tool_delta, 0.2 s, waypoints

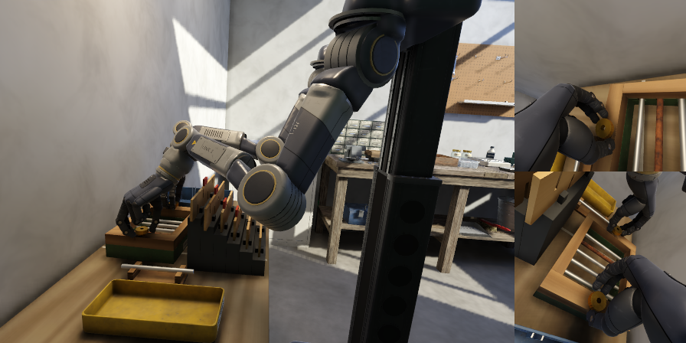R -241 292 826, 0 100 0, -15 0 -99, 31, tips 14 24 124, 24 70 126, 6 70 125, -10 43 56, -22 42 51. L -259 292 626, 0 100 0, 85 0 52, 31, tips 16 -24 125, 24 -70 126, 6 -70 125, -10 -43 56, -22 -42 51. Base. Camera 369, 1 21 98, 100 -7 0

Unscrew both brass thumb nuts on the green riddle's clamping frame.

R501500500500500551501t500500500i500501500m500500500r500499502l500499503 L500500501500500552502t500501500i500499500m501500500r500501504l501501504 B500500500
